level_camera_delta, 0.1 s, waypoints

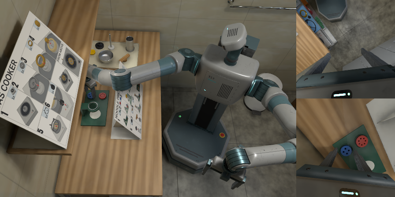R -337 1456 981, 0 100 0, 75 -1 -66, 67. L 361 1158 327, 0 100 0, 89 0 -45, 128. Base. Camera 1505, 3 84 54, 100 -4 0

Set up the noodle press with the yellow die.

R490480597500510500500 L500500500500500500500 B500500501
